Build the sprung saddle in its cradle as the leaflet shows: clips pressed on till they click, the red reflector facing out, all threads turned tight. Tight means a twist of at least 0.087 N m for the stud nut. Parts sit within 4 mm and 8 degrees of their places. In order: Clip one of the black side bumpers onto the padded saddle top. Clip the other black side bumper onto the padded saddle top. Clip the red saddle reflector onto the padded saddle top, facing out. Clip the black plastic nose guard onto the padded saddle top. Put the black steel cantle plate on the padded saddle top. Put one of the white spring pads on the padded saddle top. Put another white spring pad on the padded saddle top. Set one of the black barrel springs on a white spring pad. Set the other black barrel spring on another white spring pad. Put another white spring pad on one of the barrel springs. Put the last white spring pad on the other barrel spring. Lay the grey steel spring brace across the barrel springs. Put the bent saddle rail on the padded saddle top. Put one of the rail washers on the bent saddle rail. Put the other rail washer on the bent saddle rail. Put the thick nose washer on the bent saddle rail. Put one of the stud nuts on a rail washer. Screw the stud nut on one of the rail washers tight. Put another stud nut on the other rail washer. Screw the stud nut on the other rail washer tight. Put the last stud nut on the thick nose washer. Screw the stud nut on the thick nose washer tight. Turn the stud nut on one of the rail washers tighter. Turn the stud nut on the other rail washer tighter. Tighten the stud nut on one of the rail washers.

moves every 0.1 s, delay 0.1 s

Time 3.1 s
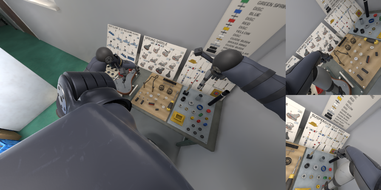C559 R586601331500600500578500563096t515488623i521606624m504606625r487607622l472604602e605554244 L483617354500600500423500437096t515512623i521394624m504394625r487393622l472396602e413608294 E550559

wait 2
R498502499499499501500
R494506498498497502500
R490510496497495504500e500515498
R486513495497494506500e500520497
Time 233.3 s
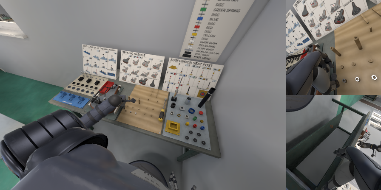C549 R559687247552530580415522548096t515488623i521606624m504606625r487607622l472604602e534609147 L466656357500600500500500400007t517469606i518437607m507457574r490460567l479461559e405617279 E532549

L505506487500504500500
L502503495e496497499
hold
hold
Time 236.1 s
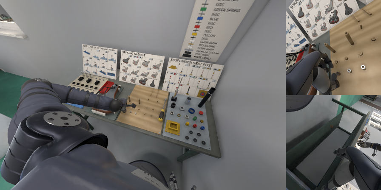C549 R559687247552530580415522547096t515488623i521606624m504606625r487607622l472604602e534609147 L467658353500600500497500400007t517469606i518437607m507457574r490460566l479461559e396570320 E532549

Le503492506
Le505490508
hold
hold
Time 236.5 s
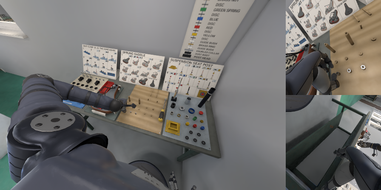C549 R559687247552530580415522548096t515488623i521606624m504606625r487607622l472604602e534609147 L467658353500600500497500400007t517469606i518437607m507457574r490460566l479461559e398567322 E532549

hold
hold
L499502500500497500500
L499504500500494500500
L500506500500492500500
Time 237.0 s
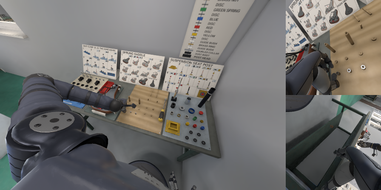C549 R559687247552530580415522548096t515488623i521606624m504606625r487607622l472604602e534609147 L467659353500600500500500400007t517469606i518437607m507457574r490460566l479461559e399568323 E532549

L499507500499490500500
L499507499499490500500
L499507499500492500500
L500509500500495500500e508504506
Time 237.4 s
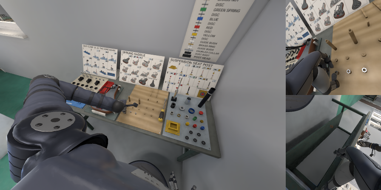C549 R559687247552530580415522548096t515488623i521606624m504606625r487607622l472604602e534609147 L467662353500600500513500401007t517469606i518437607m507457574r490460566l479461559e402571325 E532549

L500509500
L500505500
hold
hold
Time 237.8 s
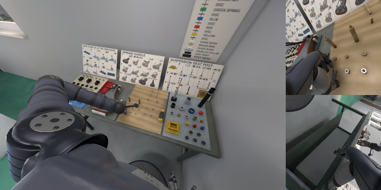C549 R559687247552530580415522548096t515488623i521606624m504606625r487607622l472604602e534609147 L467665353500600499516499401007t517469606i518437607m507457574r490460566l479461559e403571326 E532549

Lt500496500i500504500
Lt500495500
Li500505500
Li501505500
Li501505500
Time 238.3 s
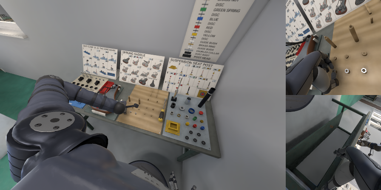C549 R559687247552530580415522547096t515488623i521606624m504606625r487607622l472604602e534609147 L467665353500600499516499401001t517465606i518441608m507457574r490460566l479461559e403571326 E532549

Lt500499500i501505500
Lt500502500i500501500
Lt500499498i500502498m500500499r500500499l500500499
Lt501497497i500503497m500500497r500500497l500500497
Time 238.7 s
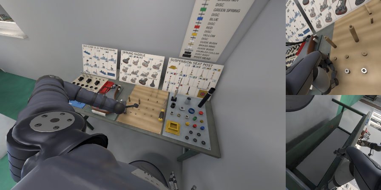C549 R559687247552530580415522548096t515488623i521606624m504606625r487607622l472604602e534609147 L467664353500600499516499401000t517465607i519444608m507457574r490460566l479461559e403571326 E532549

Lt501495498i501505498
Lm500500497r500500497
Lm500500497r500500497l501499498
Lm500500497l501499498
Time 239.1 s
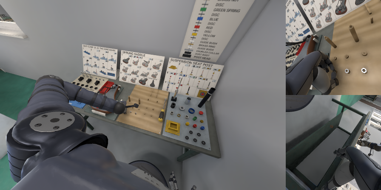C549 R559687247552530580415522548096t515488623i521606624m504606625r487607622l472604602e534609147 L467664353500600500516499401000t518465606i519445608m507457570r490460562l479460556e403571326 E532549

L501500500m500500497r500500497l501499498
L501496500m500500497r500500497l500500498
L500491500
L498484500500501500500m500500497r500499497l500500498
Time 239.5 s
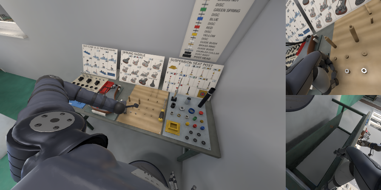C549 R559687247552530580415522548096t515488623i521606624m504606625r487607622l472604602e534609147 L467663353501600499516499401000t518465606i519445608m507456567r490460559l479460554e402571325 E532549

L495479501500503500500
L487472503500507500500
L480466504500510500500m500499498r499499499l500499499
L471462505500513500500
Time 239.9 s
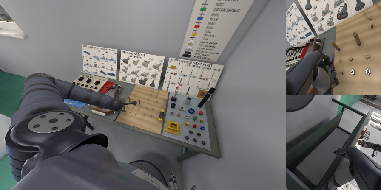C549 R559687247552530580415522548096t515488623i521606624m504606625r487607622l472604602e534609147 L464655353500600499511499401000t518465606i519445608m507456564r491459557l479459552e397565322 E532549

L465461505500516500500
L461462506500517500500r500498499
L459466507500517500500
L461473507500514499500e482474453
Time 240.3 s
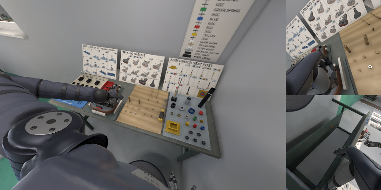C549 R559687247552530580415522548096t515488623i521606624m504606625r487607622l472604602e534609147 L448637356500600499486499401000t518465606i519445608m507455563r490458556l478458551e380547298 E532549

L464480507500511499500e490478465
L471487506501508500500
L479493505500505500500
L489497503500502500500
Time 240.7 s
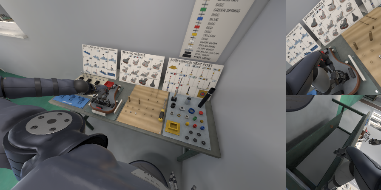C549 R559687247552530580415522547096t515488623i521606624m504606625r487607622l472604602e534609147 L434629359500600500471500404000t518465606i519445608m507455563r490457556l478458551e377539287 E532549

hold
hold
hold
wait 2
L500501499e498508496
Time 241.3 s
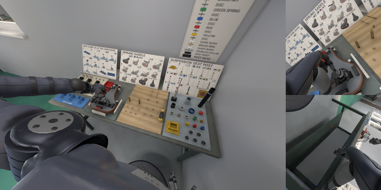C549 R559687247552530580415522548096t515488623i521606624m504606625r487607622l472604602e534609147 L432629360500600500470500405000t518465606i519445608m507455563r490457556l478458551e377538287 E532549

Le497514494
Le496516492
Le497516493
Le496517491
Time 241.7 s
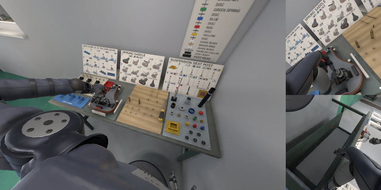C549 R559687247552530580415522547096t515488623i521606624m504606625r487607622l472604602e534609147 L432629359500600500470500405000t518465606i519445608m507455563r490457556l478458551e376544283 E532549

Le497518492
Le498519493
Le497520492
Le499521491
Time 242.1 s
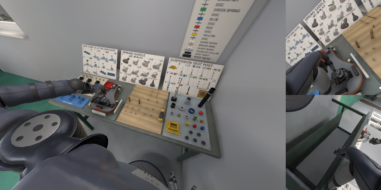C549 R559687247552530580415522547096t515488623i521606624m504606625r487607622l472604602e534609147 L432629359500600500470500404000t518465606i519445608m507455563r490457556l478458551e375550281 E532549

Le500522492
Le500523491
Le501524491
L500500500e502526491
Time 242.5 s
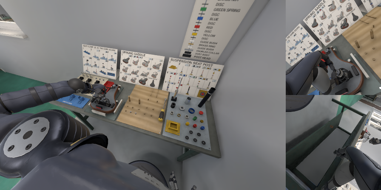C549 R559687247552530580415522547096t515488623i521606624m504606625r487607622l472604602e534609147 L432629359500600500470500405000t518465606i519445608m507455563r490457556l478458551e374559277 E532549

Le503525492
Le504525493
hold
hold
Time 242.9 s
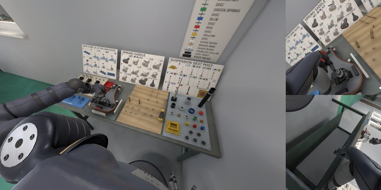C549 R559687247552530580415522548096t515488623i521606624m504606625r487607622l472604602e534609147 L432629359500600500470500404000t518465606i519445608m507455563r490457556l478458551e376571273 E532549

hold
L501500501
L501501502
L500503501500501501500e501503501
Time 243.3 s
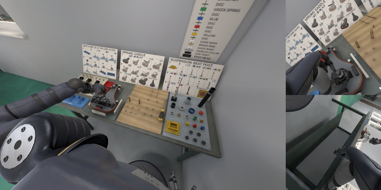C549 R559687247552530580415522547096t515488623i521606624m504606625r487607622l472604602e534609147 L432629360500600500470500405000t518465606i519445608m507455563r490457556l478458551e376571273 E532549

L500504500
L500505500500500500500
L500506500500502500500
L500504500500515500500e497483505
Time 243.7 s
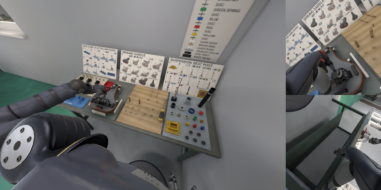C549 R559687247552530580415522548096t515488623i521606624m504606625r487607622l472604602e534609147 L432631360500600500468500405000t518465606i519445608m507455563r490457556l478458551e376572274 E532549

L501501499499530500500e495465512
L501501500499536500500e497459520
L501501500500535500500t500496498i501506496
L501501500500534500500
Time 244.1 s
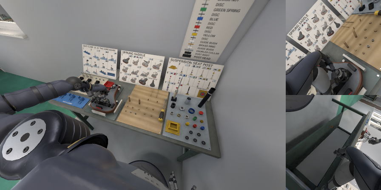C549 R559687247552530580415522548096t515488623i521606624m504606625r487607622l472604602e534609147 L432631360499600500429499429000t518465606i519445608m507455563r490457556l478458551e375559280 E532549

L501501500500538500500
L502501500500544499500
L502501500500547499500
L502501499500549500500
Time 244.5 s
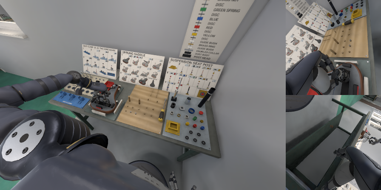C549 R559687247552530580415522548096t515488623i521606624m504606625r487607622l472604602e534609147 L433631360500600500401500484000t518465606i519445608m507455563r490457556l478458551e378560291 E532549

L502500499500549500500
L501500499500548500500
L501500499500547500500
L501500498500545500500
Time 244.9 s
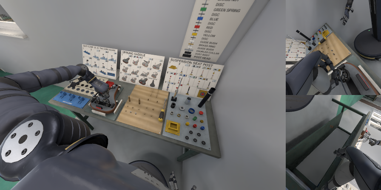C549 R559687247552530580415522547096t515488623i521606624m504606625r487607622l472604602e534609147 L434631359500600500415500552000t518465606i519445608m507455563r490457556l478458551e386556309 E532549

L501500499499532500500
L500500500499514501500
L500500500
hold
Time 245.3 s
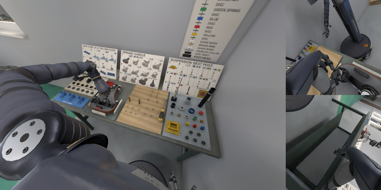C549 R559687247552530580415522548096t515488623i521606624m504606625r487607622l472604602e534609147 L434631359500600499433500574000t518465606i519445608m507455563r490457556l478458551e390554315 E532549

Lt500496498i501504497
Lt500498499i500502499
L499500499t500501500i500499500
L499500499501485500500t500502500i500498500
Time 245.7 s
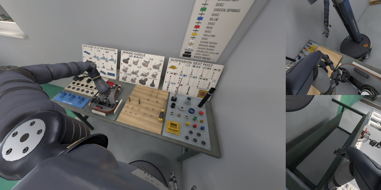C549 R559687247552530580415522548096t515488623i521606624m504606625r487607622l472604602e534609147 L434631359500600499433500574000t517465606i519445608m507455563r490457556l478458551e390554315 E532549

L499500500501462500500t500504501i500497500
L499499501500448500500t500502500i499495500m500501503r500501502l500501502
L499498501500443500500t500500499m500501506r500504503l500501504e475510451
L499498501501443500500t500499499m500500507r500501505l500501503
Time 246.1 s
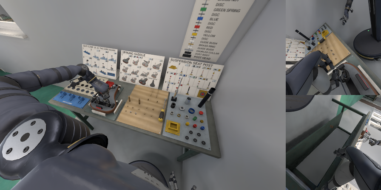C549 R559687247552530580415522548096t515488623i521606624m504606625r487607622l472604602e535609147 L434631360499600499404499527005t518468607i519441607m507456564r490458557l478459552e384556305 E532549

L500499500501444499500t500499500m500500506r500501503l501502503
L500499500501451499500m500500506r500499505l501502503e488499462
L499499500501460499500l501501503
L499500501501467500500r500499503e495485485
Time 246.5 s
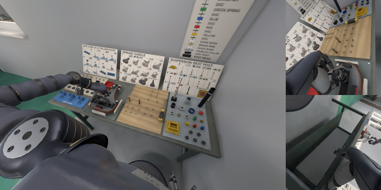C549 R559687247552530580415522548096t515488623i521606624m504606625r487607622l472604602e534609147 L433631360500600499415499447004t518467606i518439608m507457573r490459563l479461557e375557284 E532549

L499501500500469500500t500499500i500501500r500501503l500500503
L500501499500470500500t500495500i500505500l500500502e498492493
Re500500499 L500500499500471500500e498510488
L500500500500470500500i500505500e498525486
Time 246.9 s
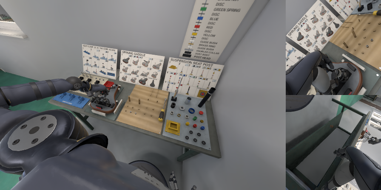C549 R559687247552530580415522548096t515488623i521606624m504606625r487607622l472604602e534608147 L432631359499600499446499416000t517464607i518442608m507457574r490460566l479461560e374554280 E532549

L500500501501472500500t500502500i500501500
L500500501501482500500t501499497i501503498m499500499r500500499l500500499
L500501501500496500500t501496496i501503497m500500497r500500497l501500497e500504499
L500501500500511500500t501495498i501504498e500493502
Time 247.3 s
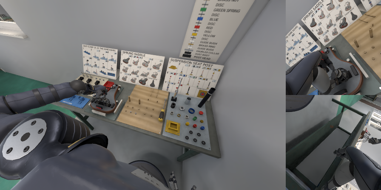C549 R559687247552530580415522548096t515488623i521606624m504606625r487607622l472604602e534609147 L433632360500600500469500405000t517465606i519444607m506457573r490460565l479461559e374561278 E532549

L500500500500523500500t501494498i501504498m500500497r500500497e500477509
Re499499500 L501500500500528500500i501505498m500500497r500500497l500500497e502471514
L501501501500528500500t501494497i501507497m500500497
L501501501500529500500t501493497m500500497r500500497
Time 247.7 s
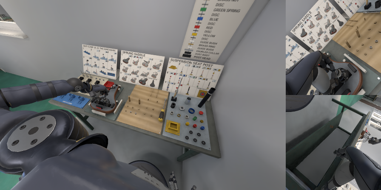C549 R559687247552530580415522548096t515488623i521606624m504606625r487607622l472604602e534609147 L433632360500600500437500423000t518465606i519444607m506456569r490460561l479461555e375552282 E532549

L501501501500530500500t501492496m500500497r500500497l501499498
L501501500500530500500m500500497l501499498
L501501500500533500500
L501501500499542500500i501507496m500499497r500499498l500499498
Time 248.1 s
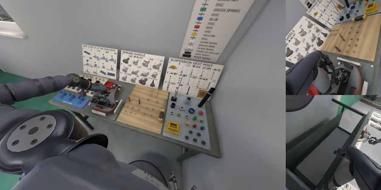C549 R559687247552530580415522548096t515488623i521606624m504606625r487607622l472604602e534609147 L433631360500600500409500458000t518465606i519444608m507456565r491460558l479460553e376554288 E532549

L502501500499551500500
L502501499500556500500
L502501499500558500500r499499499l500499499
L502501499499557500500
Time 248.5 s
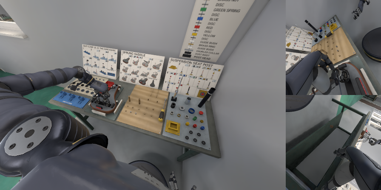C549 R559687247552530580415522547096t515488623i521606624m504606625r487607622l472604602e534609147 L434631359500600501403500525000t518465606i519444608m507455563r491459557l479459551e381555300 E532549

L501501499499550500500t501494497i501505497
L501500499499531501500t500498499i500501499r501500500
L501500499500507501500t500501500i500499500l500501501
L500500500500478501500t499502500i499497500
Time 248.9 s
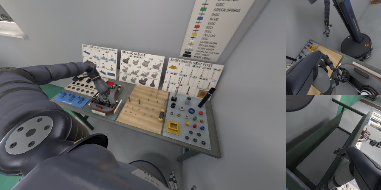C549 R559687247552530580415522547096t515488623i521606624m504606625r487607622l472604602e534609147 L434632359500600500432500573000t518466606i519445607m507455563r491459556l478459551e389555314 E532549

L499499500500455501500t500503500
L498499500500445500500t500502500e475504455
L498498501500443500500t500499500i500497500m500501505r499500503l501501503
L498499501500443500500t500499500m500500506r499501503e480503452
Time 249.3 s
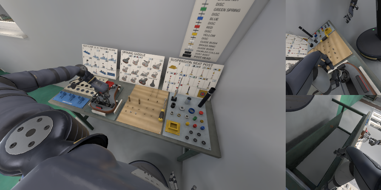C549 R559686247552530580415522548096t515488623i521606624m504606625r487607622l472604602e534608147 L434631360499600500400499509004t518468606i518441607m507456564r491459557l478460552e380555299 E532549

L499499501501445500500m500500507r499501507l500501503
L500499500501455499500m500500506l500501505
L499499499501465500500m500501505e493491479
L499500500500469500500r500500502
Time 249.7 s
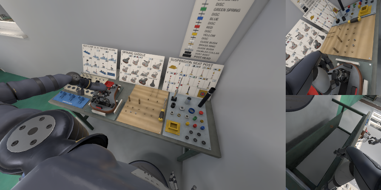C549 R559687247552530580415522548096t515488623i521606624m504606625r487607622l472604602e534609147 L433631360499600499417499445004t518467606i518439607m507456572r490460564l479461558e376553285 E532549

L499500501501471500500t500497500i500503500r500500502l500500502e498491491
L500501500500472500500t500495500i500504500r500500502e497500491
Re501500500 L500500499500471500500i500504500e498513488
L500500499500471500500t500501500i500505501e498524486
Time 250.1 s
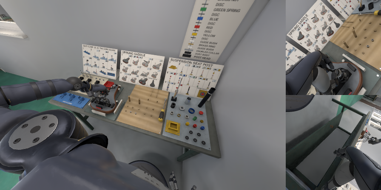C549 R559687247552530580415522548096t515488623i521606624m504606625r487607622l472604602e534609147 L433632360500600499443499418001t517465607i518442608m507457574r490460566l478462560e375552282 E532549

L500500501501474500500i500505500
L500501501501484500500t500500499i500501499
L500501500500497500500t501497498i501502498m500500498r500500498l501499498
L500501499499512500500m500500497r500500497
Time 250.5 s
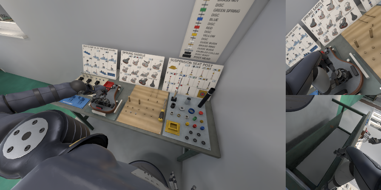C549 R559688247552530580415522548096t515488623i521606624m504606625r487607622l472604602e534609147 L433632360500600500468500405000t517466606i519445607m507457573r490460566l478461559e374559278 E532549

L500500500500523500500t501494498i501504498m500500497l501500497e500479509
Re500501500 L501500500500527500500i500505498m500500497r500500497l500500497e502473514
L501500500500527500500t500493497i500506497m500500497r500500497
L501501501500527500500i501507497m500500497l501499498
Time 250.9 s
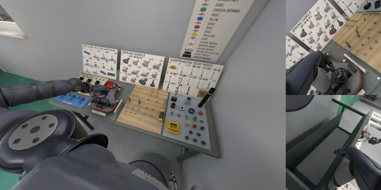C549 R559687247552530580415522548096t515488623i521606624m504606625r487607622l472604602e534609147 L433632360500600499440499420000t518465607i519444608m507457570r490460562l479461556e375552282 E532549

L500501501500528500500t501492496i501507496m500500497r500500497l501499498
L500501501500529500500m500500497l501499498
L501501501500531500500
L501501500500540500500m500500497r500499498l500500498
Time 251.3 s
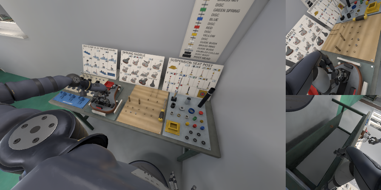C549 R559687247552530580415522548096t515488623i521606624m504606625r487607622l472604602e534609147 L433632360500600500410499456000t518465607i519444608m507457566r490460559l479460553e376553288 E532549

L501501500500550500500
L502501500500555500500
L502501499500557500500m500499499r500499498l500499499
L501501499499557500500
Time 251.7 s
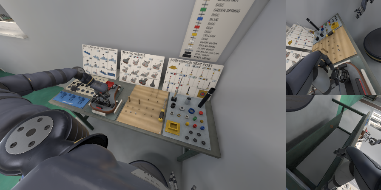C549 R559687247552530580415522547096t515488623i521606624m504606625r487607622l472604602e534609147 L434632359500600501405500531000t518465607i519444608m507457564r490459557l479460552e383555304 E532549

L501500499499553500500
L501500499499535501500m500499499r499499499l500499499
L501500499500514501500
hold
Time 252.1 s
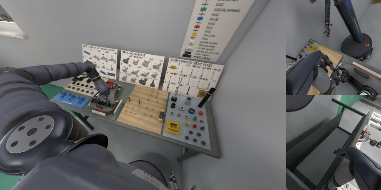C549 R559687247552530580415522547096t515488623i521606624m504606625r487607622l472604602e534609147 L434632359500600500432500574000t518465607i519445608m507455563r490458556l478458551e389555314 E532549

hold
Lt500495497i501504498
L500500500499497501500t500499500i500501500
L500500500500478501500t500501500i500499500
